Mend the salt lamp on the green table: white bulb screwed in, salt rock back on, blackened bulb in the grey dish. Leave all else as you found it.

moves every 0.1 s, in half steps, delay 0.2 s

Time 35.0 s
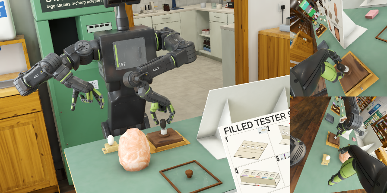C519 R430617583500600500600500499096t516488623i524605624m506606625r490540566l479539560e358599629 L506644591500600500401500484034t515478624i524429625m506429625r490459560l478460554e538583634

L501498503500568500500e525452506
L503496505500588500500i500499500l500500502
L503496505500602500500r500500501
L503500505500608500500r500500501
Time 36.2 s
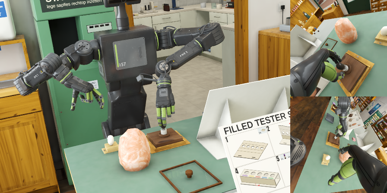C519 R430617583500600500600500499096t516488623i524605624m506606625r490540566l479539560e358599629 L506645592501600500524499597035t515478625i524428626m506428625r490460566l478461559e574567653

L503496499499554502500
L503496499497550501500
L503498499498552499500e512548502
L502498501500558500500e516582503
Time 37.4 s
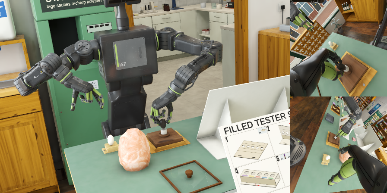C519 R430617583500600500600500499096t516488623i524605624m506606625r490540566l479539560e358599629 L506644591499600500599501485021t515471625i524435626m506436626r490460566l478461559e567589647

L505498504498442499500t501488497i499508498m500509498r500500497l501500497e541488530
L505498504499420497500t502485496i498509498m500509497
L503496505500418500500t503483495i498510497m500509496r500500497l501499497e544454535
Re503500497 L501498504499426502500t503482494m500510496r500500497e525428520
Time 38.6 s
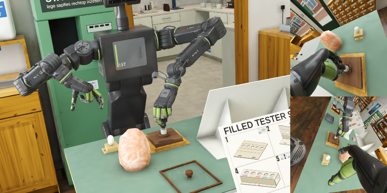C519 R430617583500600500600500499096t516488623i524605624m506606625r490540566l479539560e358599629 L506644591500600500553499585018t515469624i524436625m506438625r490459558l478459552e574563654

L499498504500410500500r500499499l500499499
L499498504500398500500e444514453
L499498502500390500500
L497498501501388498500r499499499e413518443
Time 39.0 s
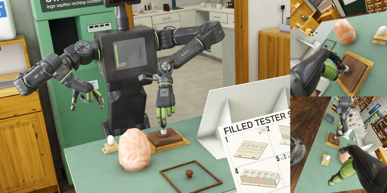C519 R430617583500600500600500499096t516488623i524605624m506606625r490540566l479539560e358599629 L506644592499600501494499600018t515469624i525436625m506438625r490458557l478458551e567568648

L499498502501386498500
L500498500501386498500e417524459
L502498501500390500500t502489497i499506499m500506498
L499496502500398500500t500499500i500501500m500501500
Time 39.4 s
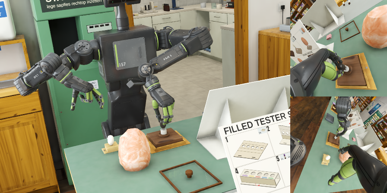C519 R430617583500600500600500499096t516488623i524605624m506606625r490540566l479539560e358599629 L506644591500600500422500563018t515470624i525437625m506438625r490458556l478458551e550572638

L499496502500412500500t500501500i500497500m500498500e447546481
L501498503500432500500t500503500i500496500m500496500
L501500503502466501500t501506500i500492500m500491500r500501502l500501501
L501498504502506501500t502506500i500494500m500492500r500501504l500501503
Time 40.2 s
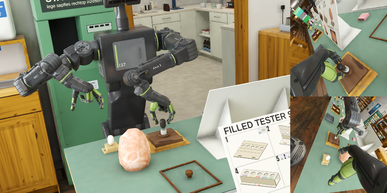C519 R430617583500600500600500499096t516488623i524605624m506606625r490540566l479539560e358599629 L506644591500600500401500510035t515478624i524429625m506428626r490460560l478459554e543578635

L501500504500610500500t500499500r500500502l500500502
L501498504500610500500r500500502
L501498504500612500500r500500502
L503496503500612500500e577486554
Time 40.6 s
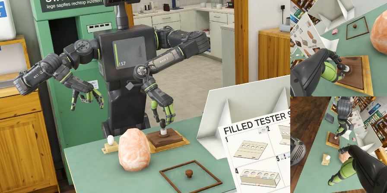C519 R430617583500600500600500499096t516488623i524605624m506606625r490540566l479539560e358599629 L506644591500600500437500577034t515478624i524429625m506428626r490460564l478460558e559573642

L503496503499606502500
L503498503499596502500e551484545
L501498503499588502500
L502496501499576502500
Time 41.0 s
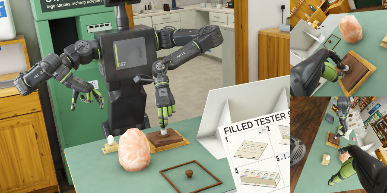C519 R430617583500600500600500499096t516488623i524605624m506606625r490540566l479539560e358599629 L506644592501600500512500599034t515478624i524429625m506429626r490459566l478460559e574570652

L503496499499562502500
L505498497500554500500
L505496497500552500500
L503496499498556499500e512564502
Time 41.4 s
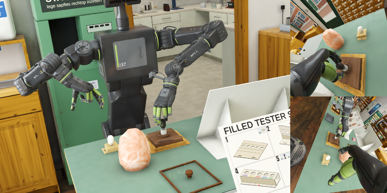C519 R430617583500600500600500499096t516488623i524605624m506606625r490540566l479539560e358599629 L506644592500600500561499579034t515478624i524429625m506428626r490459566l478460559e576567655

L501498503498564499500e511592499
L503500503500568500500e494594492
L501498503500570500500t500498500i500501500m500502499e478576483
L499500502500582500500t500494499i500503500m500504499r500500499l501500499
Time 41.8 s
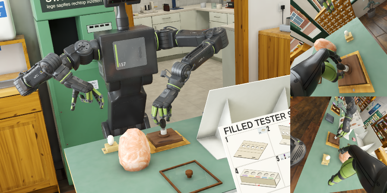C519 R430617583500600500600500499096t516488623i524605624m506606625r490540566l479539560e358599629 L506644591501600500589499546034t515478624i524429625m506428626r490459566l478460559e577582655

L499500502500584500500t500492500i500508500m500505500r500501500l501500501
L499498502499570502500t500496500i500505500m500504500
L501498503498546499500t500498500i500505500m500504500r500500501
L503498503498522499500t500502500i500501500m500505500
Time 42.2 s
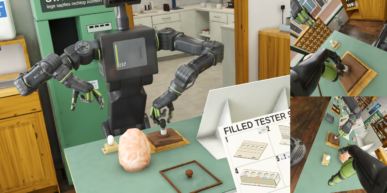C519 R430617583500600500600500499096t516488623i524605624m506606625r490540566l479539560e358599629 L506644591500600501599500490023t515472624i524434625m506433625r490460566l479461559e568590648

Lt500497499i500502499m500502499
Lt501484495i499508497m500507497r500500498l500500498
Lt503472490i498514495m500512494r500500497
Lt503472489i498514495m500513494r500500497l501500497
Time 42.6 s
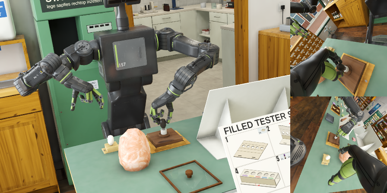C519 R430617583500600500600500499096t516488623i524605624m506606625r490540566l479539560e358599629 L506644591499600500597501475021t515471624i524436625m506435625r490460566l479460560e566591646

Li497515495m499514494r500500497
L501496504500486500500r500500497l501500498
L501496504500466500500t502475490i498514495r500500497l500500498e524490516
L501498503500440500500t502476491i498514496m500513495r500500497l500500498
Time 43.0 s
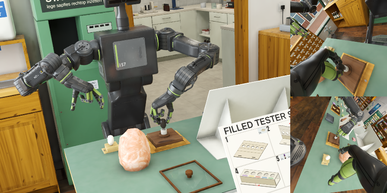C519 R430617583500600500600500499096t516488623i524605624m506606625r490540566l479539560e358599629 L506644591500600500597500477017t515469623i524437625m506436625r490460563l479460557e566591647

L501498503500418500500
L501496503498418499500t502478492i498512496m500511495r500499497l500500498e542458532
L499498502498428499500t502477491i498513495m500512494l500499498e526428517
L499498502500434500500t502478492i498512496m500512495l500499498e506406506
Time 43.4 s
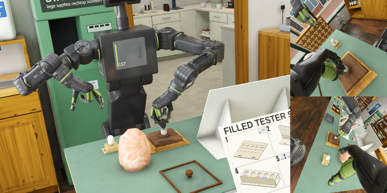C519 R430617583500600500600500499096t516488623i524605624m506606625r490540566l479539560e358599629 L506644591500600500597500524017t515469623i524437625m506436625r490460560l479460554e576585654

L501498503499438502500r500499498l500499498
L501498503499440502500
L501498504501442503500
L501498504502444501500t502479492m500511495r499498499l500499499
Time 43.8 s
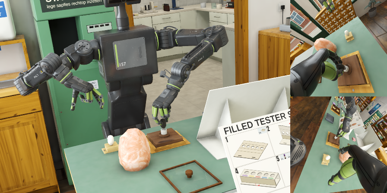C519 R430617583500600500600500499096t516488623i524605624m506606625r490540566l479539560e358599629 L506644591501600500575500566018t515469624i524437625m506436625r490459557l478459552e576568655

L501498504502440501500
L501498503500428500500
L501498503500416500500
L502498501500404500500
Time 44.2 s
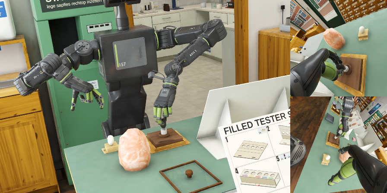C519 R430617583500600500600500499096t516488623i524605624m506606625r490540566l479539560e358599629 L506644591500600501539499592018t515469623i524437625m506435625r490457556l478458551e574567653

L502498501500394500500e435512448
L503498499500390500500t503478492
L503498499501388498500e412518445
L504498501501386498500
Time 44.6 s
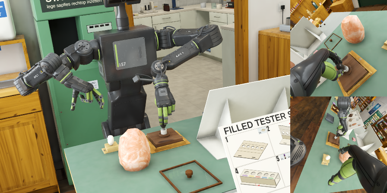C519 R430617583500600500600500499096t516488623i524605624m506606625r490540566l479539560e358599629 L506644591499600500468500595018t515469623i524437625m507436625r490457556l478458551e563571644

L504498501501386498500t502479493i498511496m499510496e418528461
L504498501500392500500t501491498i499505499m500505499
L506498502500400500500t500501500i500499500m500499500e432530476
L505498504500418500500t500502500i500497500m500497500e449536484
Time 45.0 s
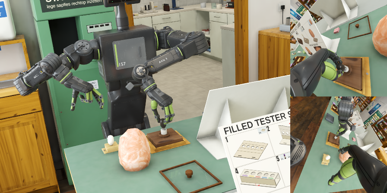C519 R430617583500600500600500499096t516488623i524605624m506606625r490540566l479539560e358599629 L506643591500600500408500540018t515469624i524437625m506436624r490457556l478458551e546577636

L503498503500442500500t500503500i500495500m500495500
L503498505500480500500t501506500i500493500m500493500r500501502l500501501
L501496503498520499500t501506500m500496500r500502506l501502505
L501498503498554499500r500501505l500502504
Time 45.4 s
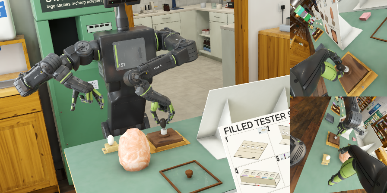C519 R430617583500600500600500499096t516488623i524605624m506606625r490540566l479539560e358600628 L506643591500600500401500488026t515473624i524433625m506432625r490457556l478458551e539582634

L501498503500580500500t500501500r500501503l501502504
L503498505500598500500r500502504l501502503
L503498505500606500500l501501503
L503498505500610500500e578468537
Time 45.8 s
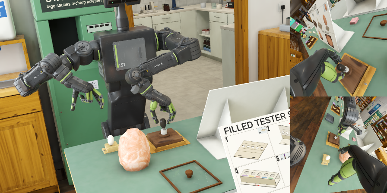C519 R430617583500600500600500499096t516488623i524605624m506606625r490540566l479539560e358600628 L506644591500600500405500532034t515478624i524429625m506429625r490459561l478461556e549578637

L501498504500612500500r500500502
L500496506500612500500l500500501e579482550
L501498504500610500500r500499501
L503498503499602502500r500499501l500499501e563488551
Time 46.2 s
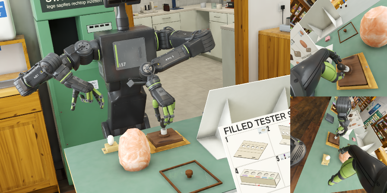C519 R430617583500600500600500499096t516488623i524605624m506606625r490540566l479539560e358599629 L506644591500600501460500592034t515478624i524429625m506429625r490461565l479462558e566573646

L503498503499594502500
L501496503499586502500
L502496501499572502500
L504496499499560502500
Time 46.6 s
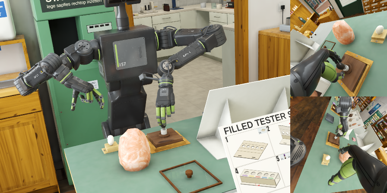C519 R430617583500600500600500499096t516488623i524605624m506606625r490540566l479539560e358599629 L506644592501600501533499594034t515478624i524429625m506429625r490460566l478461559e576570654

L504498499500556500500
L503498499498558499500
L500498500498562499500e505566497
L501498503500566500500e498590493
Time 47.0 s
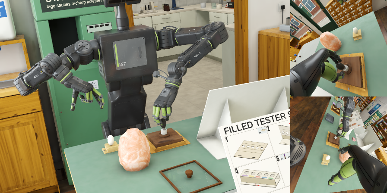C519 R430617583500600500600500499096t516488623i524605624m506606625r490540566l479539560e358599629 L507643591501600501572499570034t515478624i524429625m506429625r490460566l478461559e577571655

L503500503499570502500t500496500i500504500m500504500e485588487
L501500503500580500500i500503500m500503500
L499496502498588499500t501488498i499505499m500505499r500500498l501500499
L497498501498576499500t500497500i500504500m500504500r500501500l501500500
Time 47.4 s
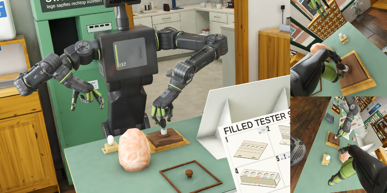C519 R430617583500600500600500499096t516488623i524605624m506606625r490540566l479539560e358599629 L507644591500600501596500527030t515476624i524431625m506431625r490460566l478461559e574587653

L499498502500554500500t499498501r500500501
L501498503500514500500t499504501i500503501m500498501r500500501l500500501
L503500505500474500500i500504500
L505498506498440499500t500491498i499504499m500504499r500500499e544486533
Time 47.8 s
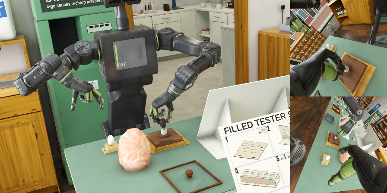C519 R430617583500600500600500499096t516488623i524605624m506606625r490540566l479539560e358599629 L506643591500600500598500479023t515472624i524435625m506435625r490460566l479461559e567590647

L505498504498418499500t502478494i498509497m500511497r500500497l500500497
L503496503500416500500t503468488i498514495m499516494e545460537
L501498503500422500500t503470487i498516494m499516493r500500497l501500497
L501498503500428500500t503472488i498517494m499517493r500500497l501499498
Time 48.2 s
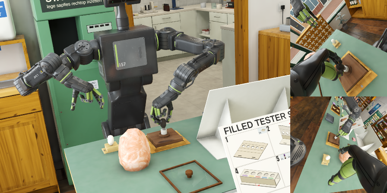C519 R430617583500600500600500499096t516488623i524605624m506606625r490540566l479539560e358599629 L506644592500600500597500525018t515468624i524436625m506434625r490460564l479461558e576585654

L501496503499432502500t502474490i497515495m500516494r500500497l501499498e510452509
L501496503499436502500t502476490m500515494r500500497l500500498e498446499
L501498504500436500500t502478491i497513495m500514494r500500497l500500498
L501498504500434500500t501483494i498511496m500511496l500500498
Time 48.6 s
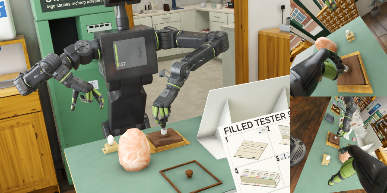C519 R430617583500600500600500499096t516488623i524605624m506606625r490540566l479539560e358599629 L506643592500600500571500570017t515468624i524437625m506435625r490460561l479460555e579575656

L501498504500426500500t501487496i498509497m500509497r500499497l500499498
L501498503500418500500t501485495m500510496l500499498
L501498503500408500500t501487496i498508498m500509497e460512462
L501500503500396500500t501484495i498509497m500510496r500499499l500499499
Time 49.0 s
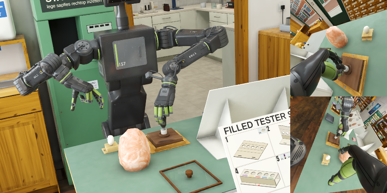C519 R430617583500600500600500499096t516488623i524605624m506606625r490540566l479539560e358599629 L506643592500600500527500596018t515469624i524437625m506435625r490460558l479459552e575575653

L501498503500390500500t501480493i498511496m499512495e426514443
L502498501500386500500t501478492i498513496r499498499
L502498501500386500500m499513495e413522450
L501500503500388500500t501477492e409512455
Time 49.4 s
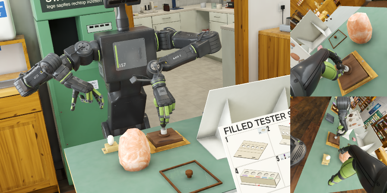C519 R430617583500600500600500499096t516488623i524605624m506606625r490540566l479539560e358599629 L506643592500600500453500588018t516469624i524437625m506435625r490459556l478458551e561579642

L503498503501392498500m500512495e415494463
Re500496500 L505498504501398498500e421482473
L503498503500414500500t500488497i499506498m500506498
L504498501500436500500t500499500i500499500m499500500
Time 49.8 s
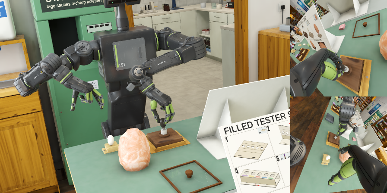C519 R430617583500600500600500499096t516488623i524605624m506606625r490540566l479539560e358599629 L505643591500600500403500525017t516469624i524437625m506436625r490457556l478458551e543578635

L505498504500460500500t500502500i500498500m500498500
L503498503t501503500i500495500m500496500
Lt500506500i500492500m500493500r500501502l500501501
Lt500506499m500495500r501503503l500500503
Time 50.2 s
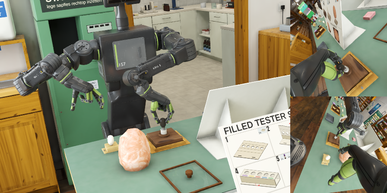C519 R430617583500600500600500499096t516488623i524605624m506606625r490540566l479539560e358599629 L506643591500600500401500484022t515472625i524436625m505434625r490457556l478458551e538581634

Lt500505500i499496500m501497500r500502506l500501504
Lt500502500r500501504
L501498503500502500500r500500503l501502505
L501498503500518500500t500499500r500500502l501502503
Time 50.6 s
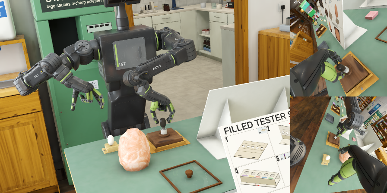C519 R430617583500600500600500499096t516488623i524605624m506606625r490540566l479539560e358599629 L506643591500600500401500484035t515479624i524429625m506429625r490460561l478459555e538581634

L501498503500540500500r500500502l501501503
L501496504499564502500r500500502e531456510
L503498505499586502500r500500502
L505498506500600500500r500500502l500500501
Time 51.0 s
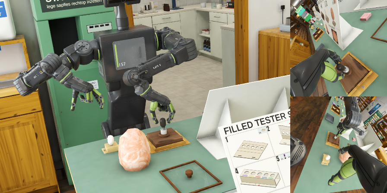C519 R430617583500600500600500499096t516488623i524605624m506606625r490540566l479539560e358599629 L506643591500600500400500505035t515478624i523429625m506429625r490460563l479461558e542576635

L503496505500608500500
L501498504500610500500
L501498504500610500500e578484544
L501498504500612500500
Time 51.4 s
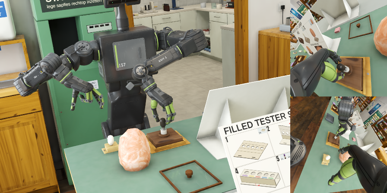C519 R430617583500600500600500499096t516488623i524605624m506606625r490540566l479539560e358600628 L506643592500600500430500572035t515478624i523429625m506429625r490460566l479461560e557570641

L503496503499610502500e577488556
L503498503499602502500
L503498503499590502500e535484534
L504498501499578502500
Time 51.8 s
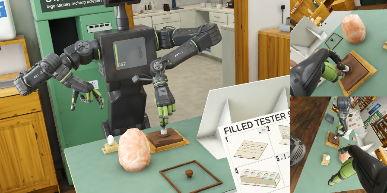C519 R430617583500600500600500499096t516488623i524605624m506606625r490540566l479539560e358599629 L506643592501600501505499600035t515478624i523429625m506428625r490460566l479461560e572568652

L503496499499566502500
L503496499499556502500
L503498499498552499500
L503498499498554499500e512548502
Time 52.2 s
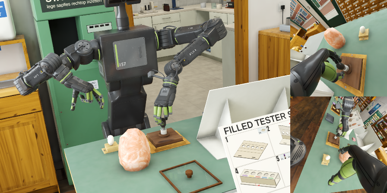C519 R430617583500600500600500499096t516488623i524605624m506606625r490540566l479539560e358599629 L506643592500600501557499582035t515478624i523429625m506428625r490460566l479461560e575564655

L502498501500560500500e515586500
Re503500497 L504498501500564500500e507600498
L501498503498568499500t500497500i500503500m500503500e489588488
L501500503500578500500t500494500i500506500m500506500
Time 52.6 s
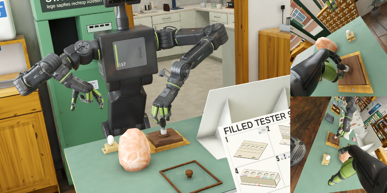C519 R430617583500600500600500499096t516488623i524605624m506606625r490540566l479539560e358599629 L506643591501600501586499551035t515478624i523429625m506428625r490460566l479461560e577579655

L499498502500586500500t501489498i500505499m500505499r500499499l500500499
L499498502499578502500t500496500i500502500m500505500r500500501l501500500
L501498503498556499500t499498500i500499500m500499500r500500501
L503498503498518499500t500496499i500502499m500502499
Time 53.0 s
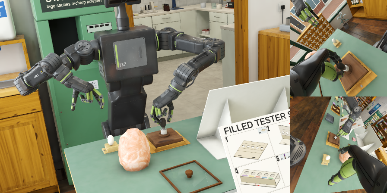C519 R430617583500600500600500499096t516488623i524605624m506606625r490540566l479539560e358599629 L506643591500600500600500496022t516470624i524433625m506433625r490460565l478461559e569589648

L503498505500478500500t501484495i499508498m500507497r500500497l500500498
L503498505500442500500t502483495i499510498m499509497e539488529
L503498505500420500500t502481494i499511498m499510497r500500497l501500497
L501498504500416500500t503478492i498512497m499511496r500500497l501500497e545460537
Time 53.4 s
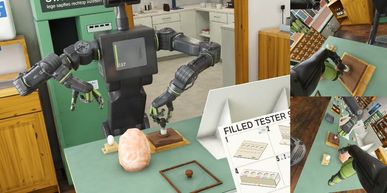C519 R430617583500600500600500499096t516488623i524605624m506606625r490540566l479539560e358599629 L506643591500600500600500493019t515468623i524434625m506435624r490460565l479461559e571588650

L501498503500424500500t504476490i498514496m500513495r500500497
L501498503500430500500t504473488i498515495m500514494r500500497l500500498
L501498504498434499500t504472488i498516495r500500497l500500498
L501498504500436500500i498515495l500500498e505470506
